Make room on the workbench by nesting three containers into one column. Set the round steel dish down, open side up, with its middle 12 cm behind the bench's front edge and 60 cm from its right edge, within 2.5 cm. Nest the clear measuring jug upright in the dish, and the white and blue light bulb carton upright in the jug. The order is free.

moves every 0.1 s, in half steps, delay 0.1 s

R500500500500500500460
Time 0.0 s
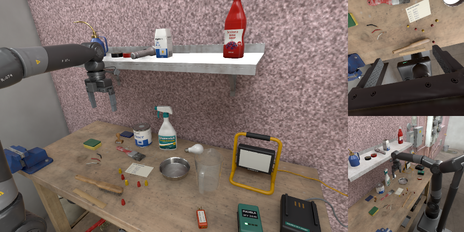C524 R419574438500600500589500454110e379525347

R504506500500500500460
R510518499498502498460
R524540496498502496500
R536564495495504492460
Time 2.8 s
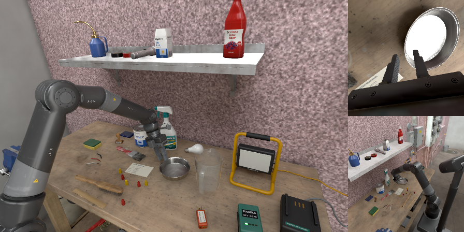C524 R477649443526595480575467443032e406542389

R509534487
R505524492
R502512496
hold
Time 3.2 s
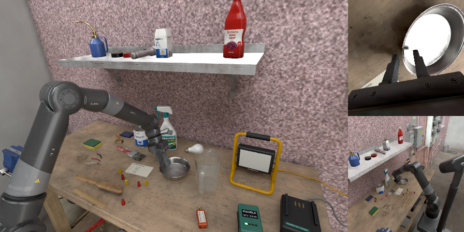C524 R479655441526595480575467443032e408543391

hold
hold
R500498500500500500468
hold
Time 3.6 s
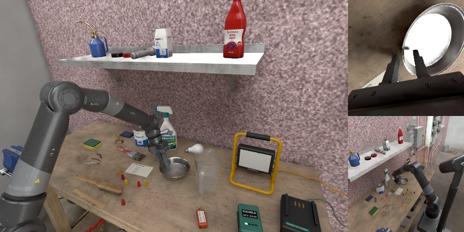C524 R479655441526595480575467443032e408543391

hold
hold
hold
hold
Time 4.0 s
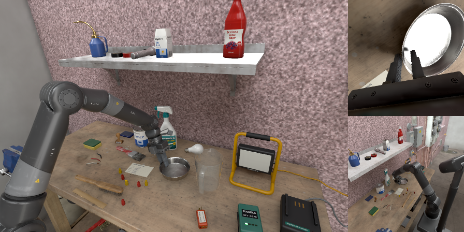C524 R479655441526595480575467443012e408543391

hold
hold
hold
hold
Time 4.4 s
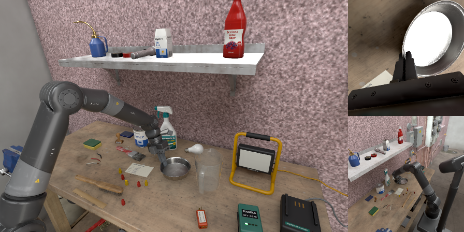C524 R479655441526595480575467442002e408543391

R500486500
R500470498
R495448486
R485438469
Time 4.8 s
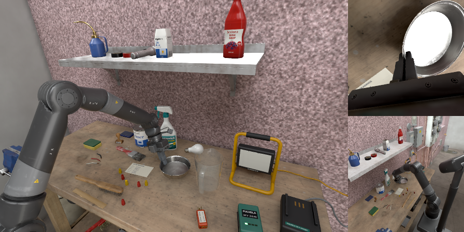C524 R478650440525595481575468443002e407541388

R473450440
R461474415498500498500
R453492400
R451496396
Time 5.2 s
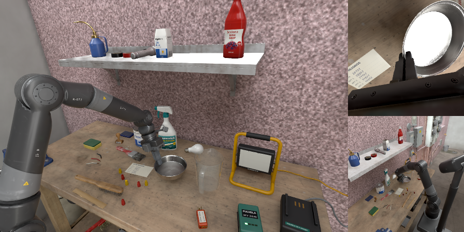C524 R471644424526595481575468443002e399533375

R453498394
R453498396
R460508411
R468518430
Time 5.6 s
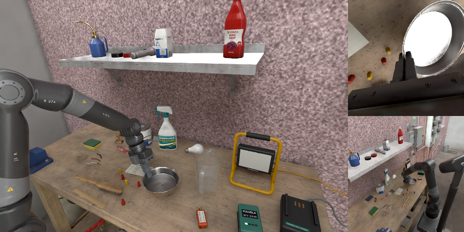C524 R462644404526595481575468443002e391527360

R481528460
R492528481
R500518496
hold
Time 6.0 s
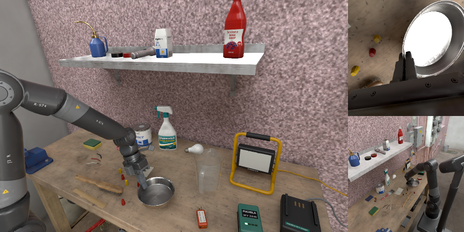C524 R459650398526595481575468443002e390527358

hold
hold
R498508500
R496520498
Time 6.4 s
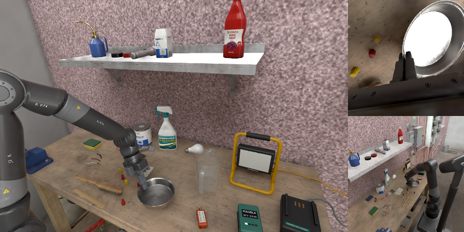C524 R459651398526595481575468442002e391527359

R496524498
R500520498500500498522
R500510500
hold
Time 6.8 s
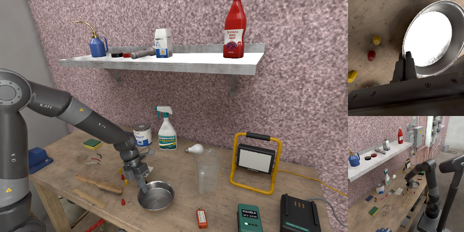C524 R459655398526595481575468443002e392528362

R500498500
hold
hold
hold
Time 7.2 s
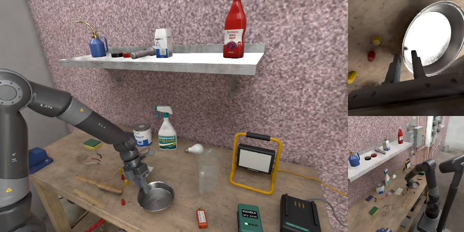C524 R459655398526594480575467443024e392528362

hold
R496488502
R495472506500500502508
R505450508502502502500
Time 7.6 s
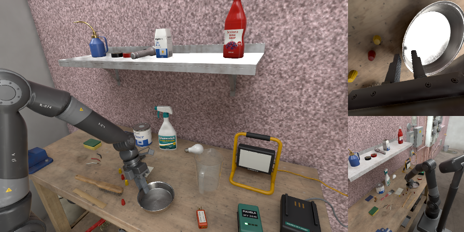C524 R458652399526595480575467443024e391527360

R523436508504504504500
R550432504506508505500
R576436502507510507500
R590438498509510509500
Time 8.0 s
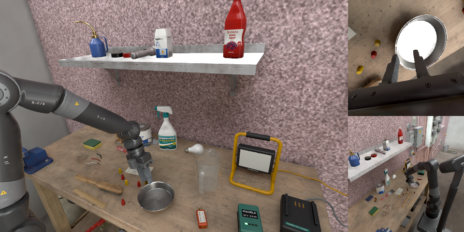C524 R465641400523596483574472439032e390527357

R594440498509510509500
R596442498511512509500
R596446500511512509500
R600452500511514509500
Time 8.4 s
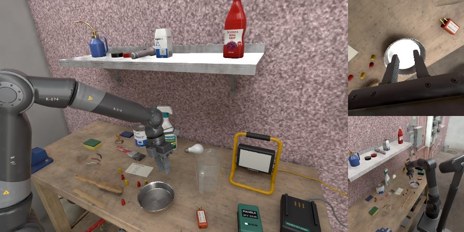C524 R484629400515598488570481431032e397528360

R602460499509512509500
R606468499511514509500
R608476499511514509500
R610486499511514509500
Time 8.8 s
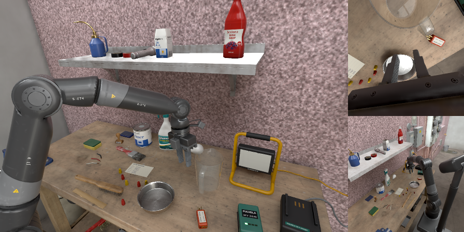C524 R506621400507600494564491424032e411534366

R610492501513514509500
R604498499513512509500
R594504500511512507500
R570504500506508505500
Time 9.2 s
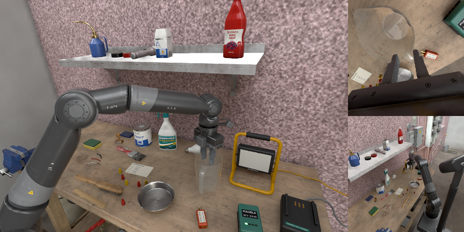C524 R528619400499600501557501418032e431545371

R544502500504506504500
R520500500
hold
hold
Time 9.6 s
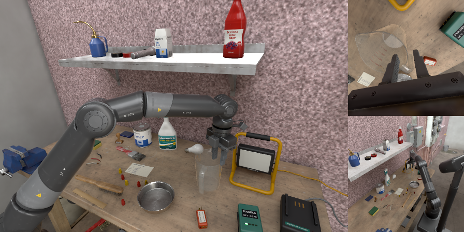C524 R536620400497600504554505416032e441554372

hold
R500510502
R500522504
R500538504
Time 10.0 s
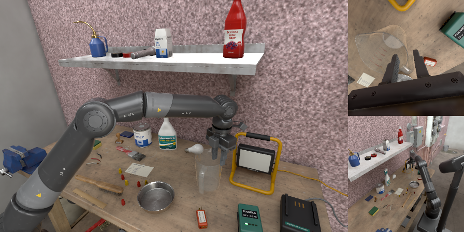C524 R536621400497600504554505416032e441553372

R500546504
R502544504
R502532504
R500516502
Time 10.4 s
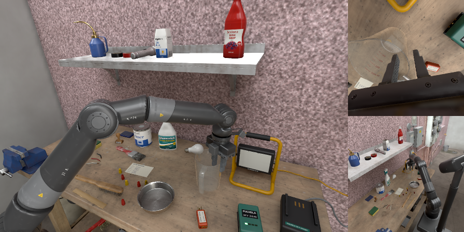C524 R536630401497600504554505416032e443555373

hold
hold
hold
R500500498500500500468
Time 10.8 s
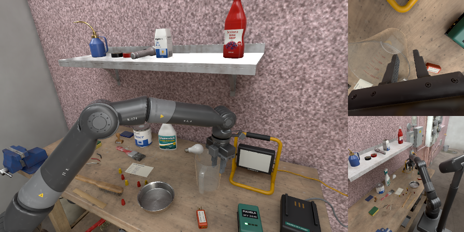C524 R536631402497600504554505416032e443555373

hold
hold
hold
hold
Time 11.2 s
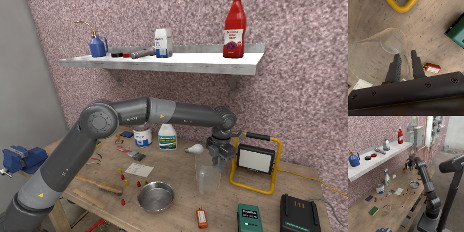C524 R536631401497600504554505416014e443555373

hold
hold
hold
hold
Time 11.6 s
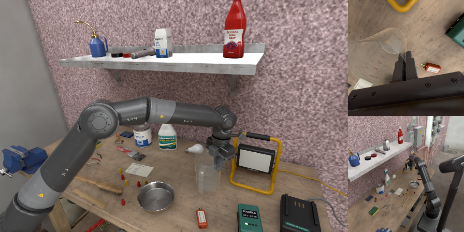C524 R536631401497600504554505416004e443555373

hold
R502486500
R500470500
R490444497
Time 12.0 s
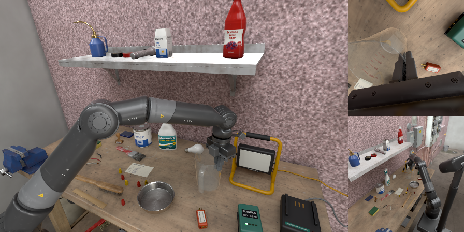C524 R536628401497600504554505416004e442555373

R473428490
R446434478
R421458469
R402482460
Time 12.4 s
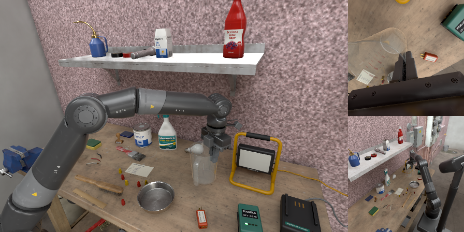C524 R526617397498600504554505416003e432545369

R396494459
R394500457
R394500457
R394500457
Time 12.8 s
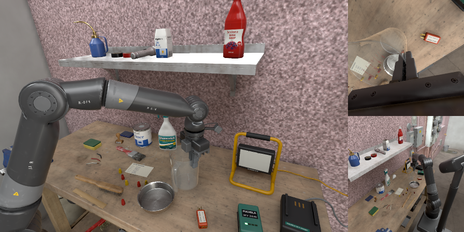C524 R508617390498600504554505416003e418536363

R396500457
R400500458
R409500464
R433498472
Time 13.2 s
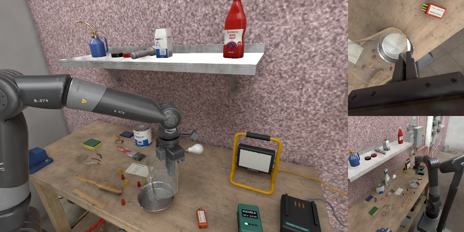C524 R487617381498600504554505416003e399528352

R458498481
R481498492
hold
hold
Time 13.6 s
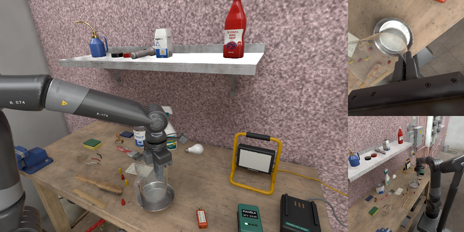C524 R479617377497600504554505416003e391526347

hold
R500510502
R500522502
R500536502
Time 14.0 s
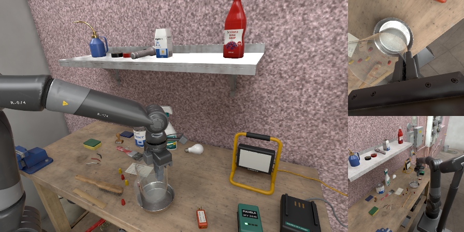C524 R479619378497600504554505416003e391526347

R500542502
R500536502
R500524502500500500516
R500512500
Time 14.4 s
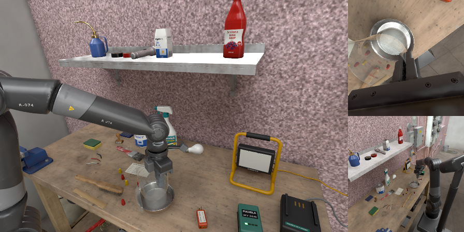C524 R479627378497600504554505416003e394526349

hold
hold
hold
hold
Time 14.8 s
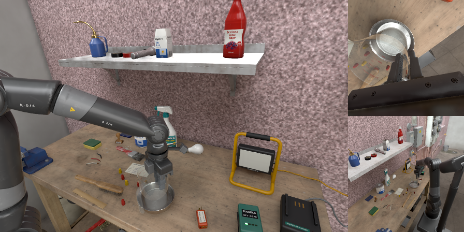C524 R479627378497600504554505416019e394526349

hold
hold
R500486500
R500470502500500500540
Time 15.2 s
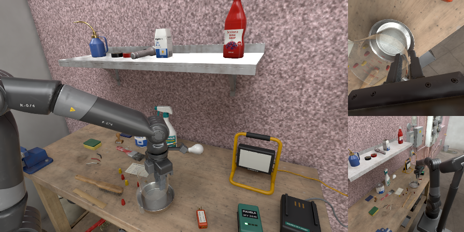C524 R479627378497600504554505416019e394526349

R498442504502498498540
R497420512504498496540
R496402526509494491540
R496400543515488487540
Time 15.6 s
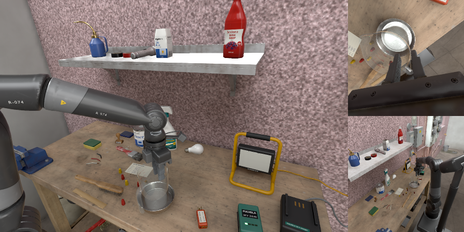C524 R479612381500600507556506417033e388525345

R494400553519486484540
R495400559521486482540
R493400561522484480537
R493400561522484480500
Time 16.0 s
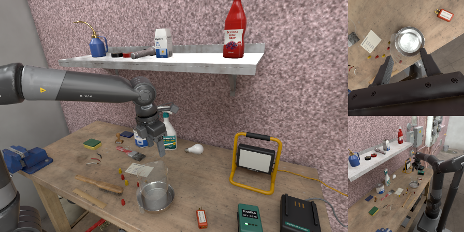C524 R477591392511597522565509425069e380524340

R493402561521486482500
R493400561521486482500
R493400561522484480500
R493398559522484480500
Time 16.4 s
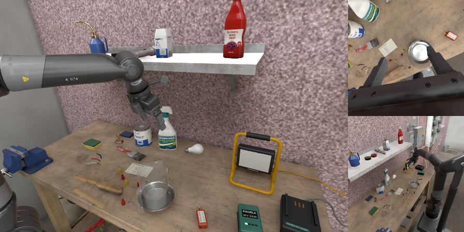C524 R476573403519592535573511432088e376524337

R493400559521486482500
R491398559521486482500
R493398559522484480500
R491398561522484480500
